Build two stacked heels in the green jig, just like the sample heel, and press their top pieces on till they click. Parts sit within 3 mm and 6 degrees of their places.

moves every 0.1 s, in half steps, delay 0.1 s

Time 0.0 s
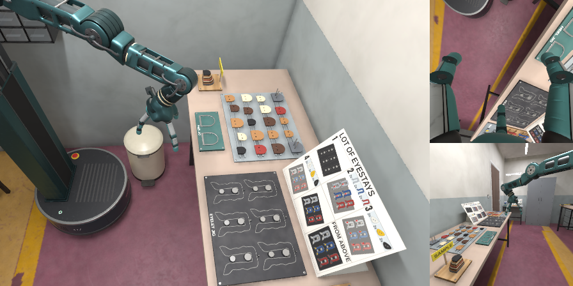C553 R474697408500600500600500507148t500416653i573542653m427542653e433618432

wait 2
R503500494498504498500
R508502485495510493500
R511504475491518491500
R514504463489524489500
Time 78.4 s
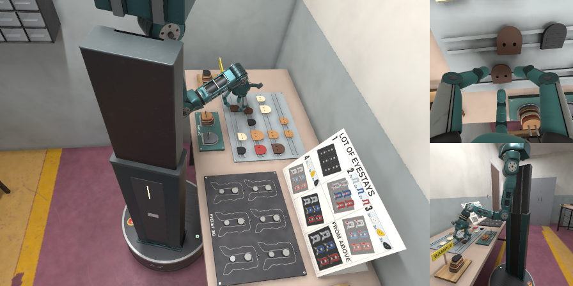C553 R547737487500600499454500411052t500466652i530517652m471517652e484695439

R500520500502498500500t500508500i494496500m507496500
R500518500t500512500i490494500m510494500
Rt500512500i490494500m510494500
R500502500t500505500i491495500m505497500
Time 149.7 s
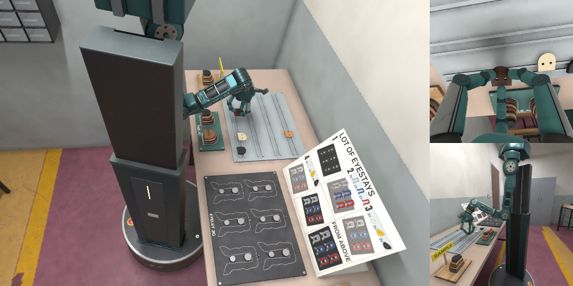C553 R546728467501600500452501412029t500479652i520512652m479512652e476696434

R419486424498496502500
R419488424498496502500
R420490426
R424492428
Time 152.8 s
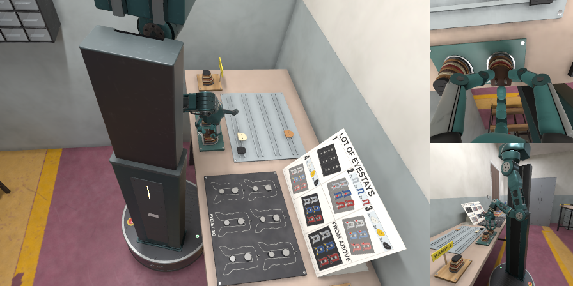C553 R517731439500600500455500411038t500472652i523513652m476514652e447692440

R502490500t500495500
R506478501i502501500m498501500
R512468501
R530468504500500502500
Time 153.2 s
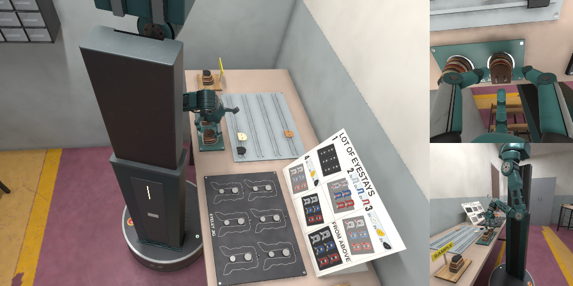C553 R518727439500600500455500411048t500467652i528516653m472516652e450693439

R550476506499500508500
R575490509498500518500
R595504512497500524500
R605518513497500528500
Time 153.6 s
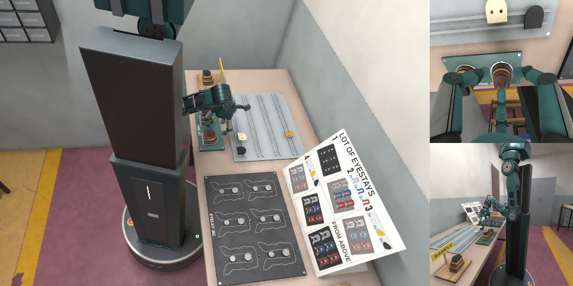C553 R531725441490599498456494411048t500467652i528516652m472516652e471696433

R601530512497500526500
R591540511498500516500
R577544511499500506500
R556542507
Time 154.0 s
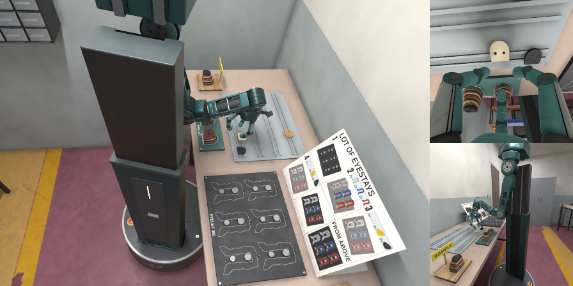C553 R550732444476597496457485411048t500467652i528516652m472516652e494694432

R536536504
R518526502
R510516501
hold
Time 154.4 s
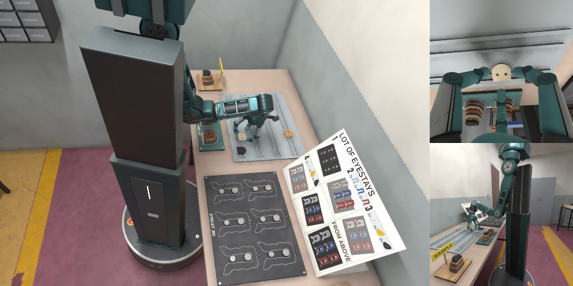C553 R555738445476597496457486411048t500467652i528516652m472516652e497693433

hold
hold
R496510498t500505500i495497500m505497500
R494518497502502498500t500510500i490494500m509495500
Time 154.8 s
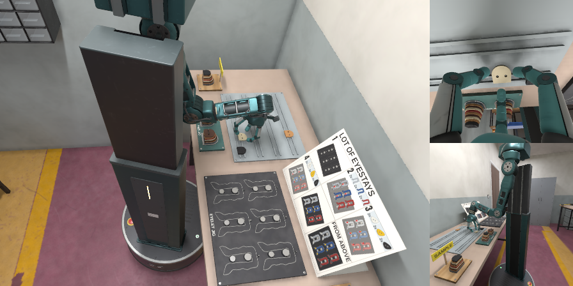C553 R555739445477597496457486411047t500468652i527516652m473516652e496693432

R496516500t500511500i490494500m510494500
Rt500511500i491495500m509495500
Rt500503499i495497498m505497498
R498504502t500505498i491495496m509495496
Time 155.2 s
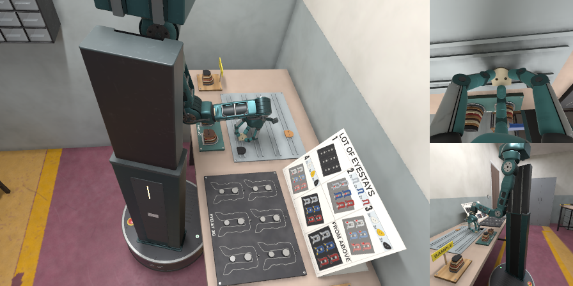C553 R555740444478597497456487411027t500480652i519511653m480512653e495693432

Rt500505497i490494495m511494495
Ri489494495m512493495
Rt500507497m512493494
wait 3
R498498500
R496492500
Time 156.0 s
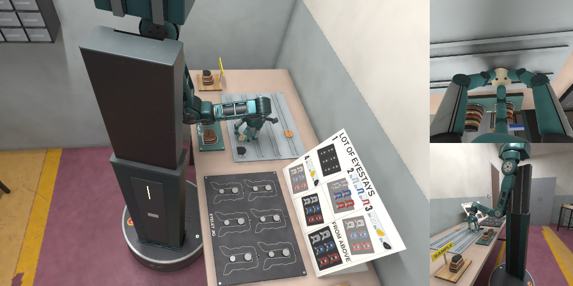C553 R555740444478597497456487411027t500480652i519511652m480512653e495693432

R492474501
R480458500
R456448495501500494500
R431446492501500488500
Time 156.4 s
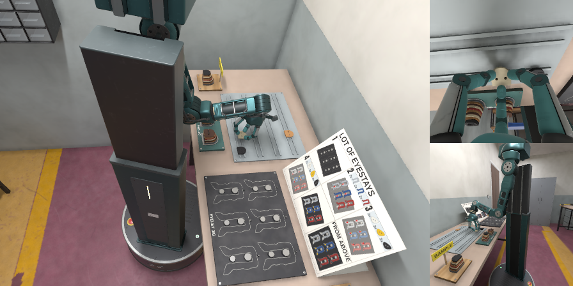C553 R552734444478598497456488411027t500480652i519511652m480512653e492694432

R405454488502500480500
R393466487503500474500
R389478487503500474500
R397486488502500480500
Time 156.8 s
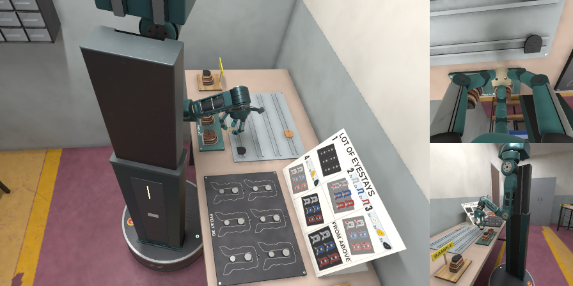C553 R534726442494600500455497411027t500480652i519511652m480512653e466696434

R417494490
R440498495
R464500496
R480500498
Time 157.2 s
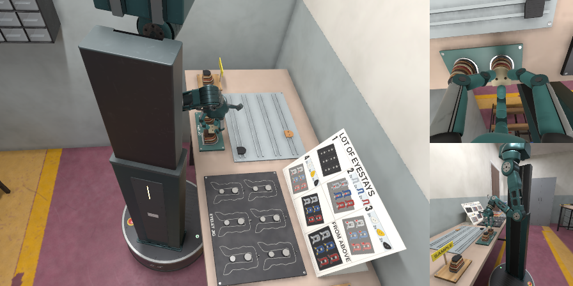C553 R518724440500600501455501411027t500480652i519511652m480512653e451693439

hold
hold
hold
R500506498498502500500
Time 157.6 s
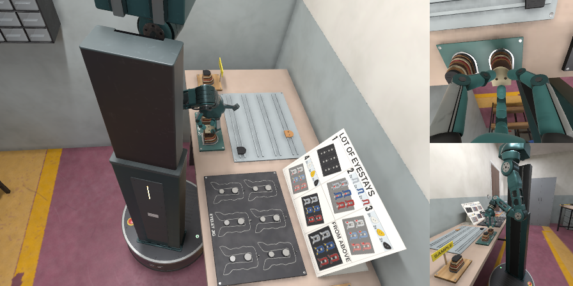C553 R516724439500600500455500411027t500480652i519511652m480512653e450693440

R500510498
R500512500500502500500
R500510500
R500512500
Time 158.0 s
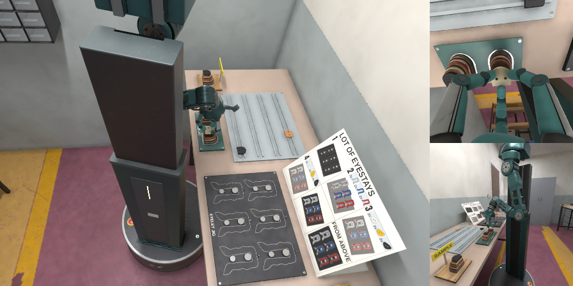C553 R516726439500600500453500411027t500480652i519511652m480512653e449692440

R500512500
R500514500
R500514500
R500512500
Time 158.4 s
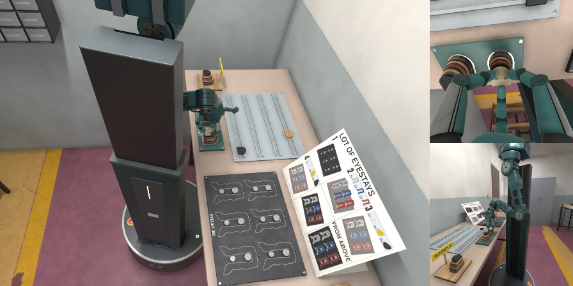C553 R516729439500600500453500412027t500480652i519511652m480512653e448692440

R500508500
hold
hold
Rt500505497i490494495m510494495
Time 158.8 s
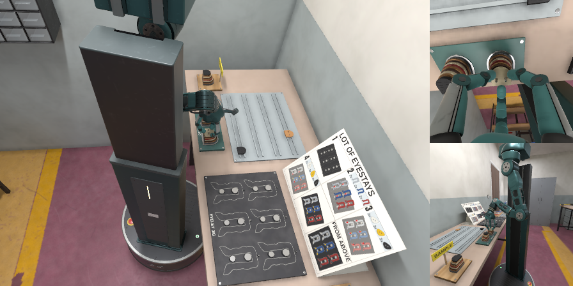C553 R516730439500600500453500412027t500480652i519511652m480512653e447692440

R500500500t500499500i497499498m504498498
Rt500492501i506503500m496502500
R500498500t500489501i508505500m493504500
R500494500i509505501m491505501
R502488500m495503500
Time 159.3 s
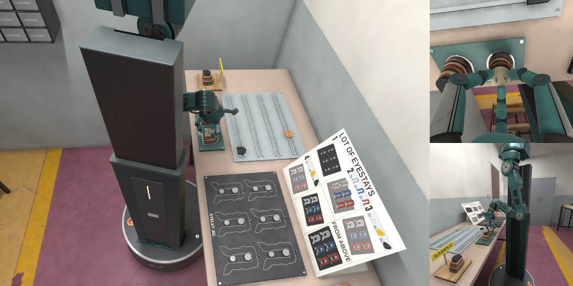C553 R516730439500600500453500412039t500471652i524514652m476514652e447692440

R512478501i502501500
R528472503
R560472507
R589480511
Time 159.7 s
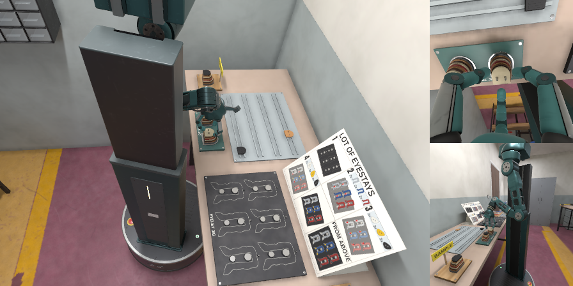C553 R520725440500600500453500412046t500469652i527516652m473516652e455694437

R609488515
R617496516
R617502516
R617506516
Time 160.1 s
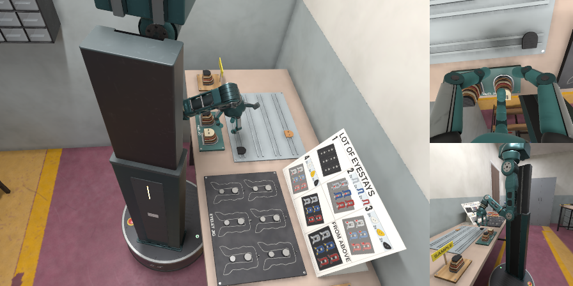C553 R542723443499600500453499412046t500468652i527516652m473516652e479696433

R615510514
R617514514
R617518514
R615522514500498498500
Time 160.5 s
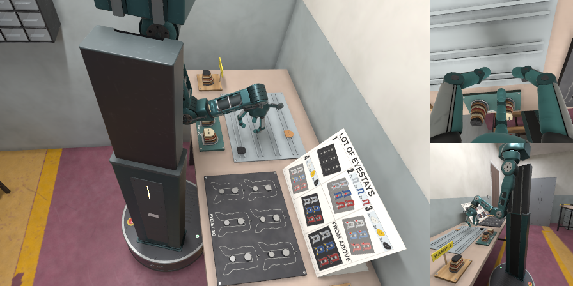C553 R566726447499600500453499412046t500468652i527516652m473516652e500692433

R615526514
R613528514
R611530513
R607534513
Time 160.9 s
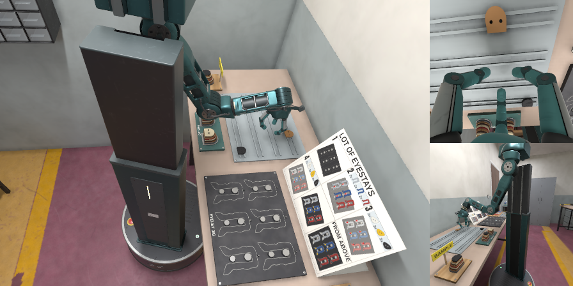C553 R590731450499600500454499411046t500468652i527516652m473516652e520683434

R589532511
R568526506
R542518503
R520510500
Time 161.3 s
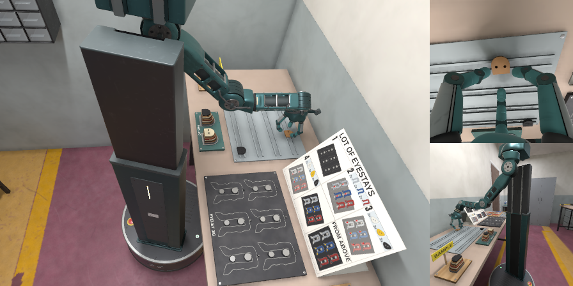C553 R607737452499600500454499411046t500468652i527516652m473516652e534671435

R506504501
hold
hold
R500510502t500503500i498499500m502499500
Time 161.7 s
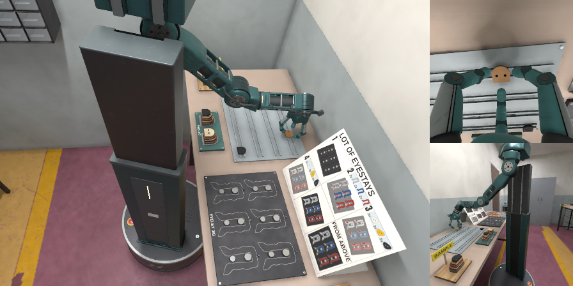C553 R609737453500600500454500411046t500468652i527516652m473516652e535670435

R498520502t500508500i493496500m507496500
R498518502t500512500i490494500m510494500
R500508500t500512500i490494500m510494500
Rt500502499i497498499m503499499
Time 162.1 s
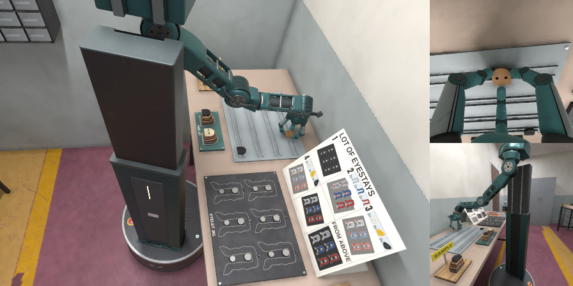C553 R608740453500600500454500411030t500477653i521512653m479512653e536670435

Rt500505498i492495497m508495497
Rt500506497i490494495m510494495
Rt500508498i489494496m511494496
Rt500509497i488493495m512493495
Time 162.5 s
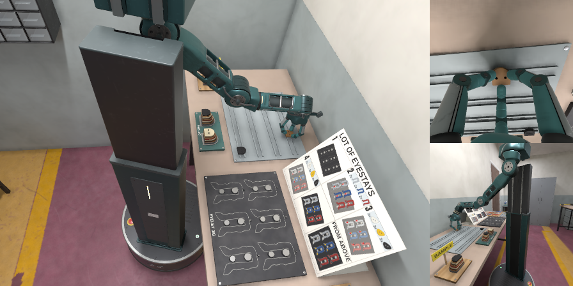C553 R609740453500600500454500411024t500480652i518510653m482511652e536670435

hold
Ri488493494
hold
R498500500
R494492499
R482480498
R462468495
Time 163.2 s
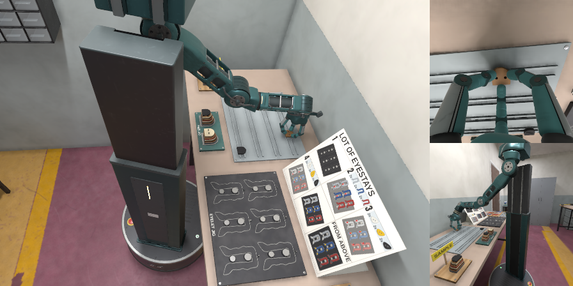C553 R608739453500600500454500411024t500481652i518510653m482511653e533672435

R432462492
R407462489
R391470485
R387476484
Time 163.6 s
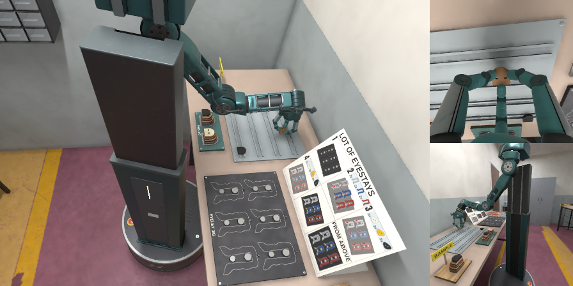C553 R593731451501600500454500411024t500480652i518510653m482511653e517685434

R385482484
R385484484
R385486486500500502500
R385488486
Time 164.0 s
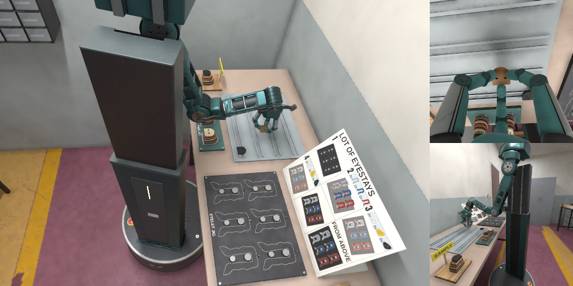C553 R570727447501600500454501411024t500480652i518510653m482511653e497693432

R383492486
R385492484
R385494484
R385494484
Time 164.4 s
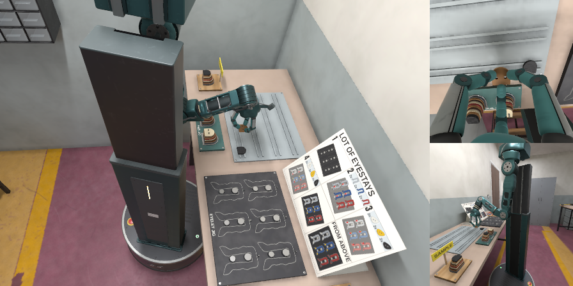C553 R546725444501600500454501411024t500480652i518510653m482511653e475696433

R387496486
R393496487
R411498489
R432500492
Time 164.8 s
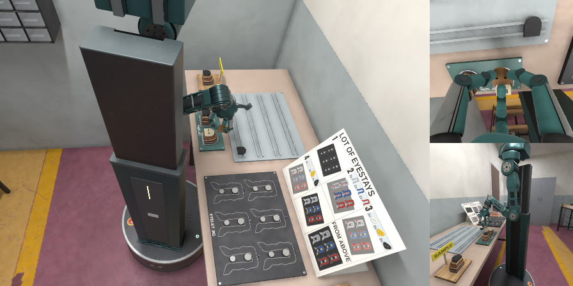C553 R524724440501600500454501411024t500480652i518510653m482511653e454694437

R460502495
R480500496
R494500497
hold
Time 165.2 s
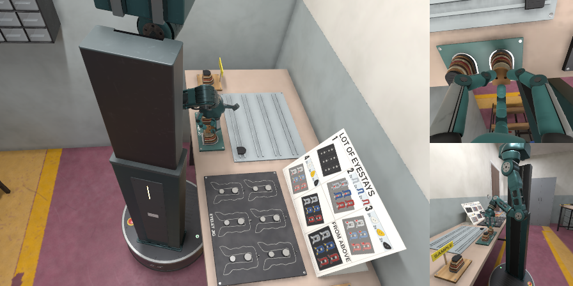C553 R516724439501600500454500411024t500480652i518510653m482511653e449692440

hold
R500504500500498500500
R498508500
R498510500500498502500
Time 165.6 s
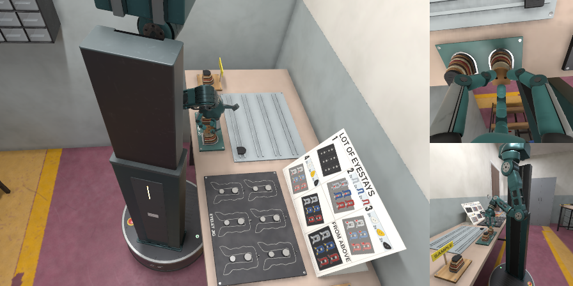C553 R516725439501600500455500411024t500480652i518510653m482511653e449692440

R500512500
R502512498
R500514500
R500512500
